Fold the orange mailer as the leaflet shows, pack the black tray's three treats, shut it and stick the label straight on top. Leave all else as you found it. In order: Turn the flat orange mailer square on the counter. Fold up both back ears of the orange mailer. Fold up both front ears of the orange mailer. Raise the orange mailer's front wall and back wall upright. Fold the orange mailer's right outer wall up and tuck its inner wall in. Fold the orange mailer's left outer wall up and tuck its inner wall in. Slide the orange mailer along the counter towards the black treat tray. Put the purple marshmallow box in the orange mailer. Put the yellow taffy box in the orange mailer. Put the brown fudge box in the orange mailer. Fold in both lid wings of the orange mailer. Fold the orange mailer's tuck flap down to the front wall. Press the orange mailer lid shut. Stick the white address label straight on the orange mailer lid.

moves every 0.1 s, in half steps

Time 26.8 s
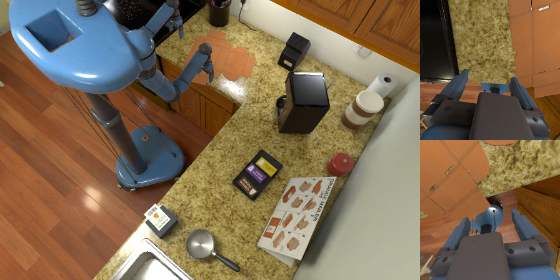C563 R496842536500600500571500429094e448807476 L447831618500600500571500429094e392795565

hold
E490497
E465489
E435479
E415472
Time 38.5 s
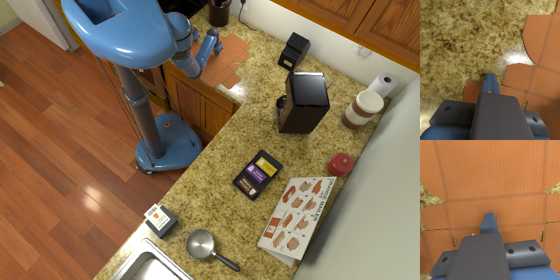C563 R517861600516597519576500435000e479803515 L481861633528590533576500435000e402812565

L493504490498498502500
L483504481500496502500
L480504475500494502500
L480504475498494502500
L485504481496494502500
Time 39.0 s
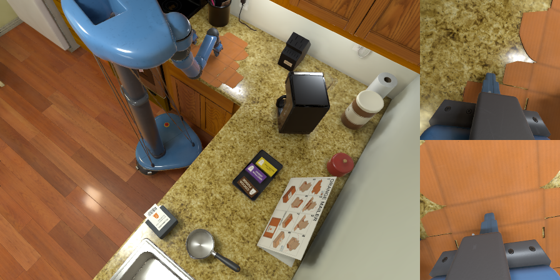C563 R517861600516597519576500435000e479803515 L477861629526590534579500439000e398812562

L493504490
hold
hold
R521488483496498500500 L506502498491502515500
R544470465490498501500 L512502501484502529500
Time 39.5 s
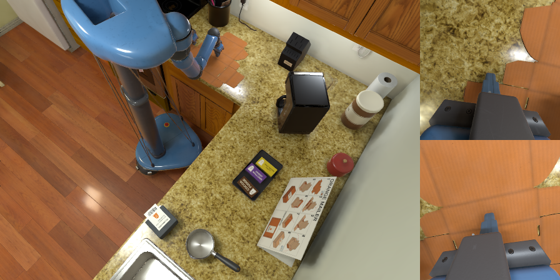C563 R520859597516597517577498436000e480804514 L477861628519593530579503439000e399812563

R567476450486498501500 L516498503482502533500
R582494437482498501500 L518496503480502533500
R587502429480498501500 L516494503480502533500
R587502429480498501500 L512494503482502531500
R584502431480498501500 L510500501487502523500
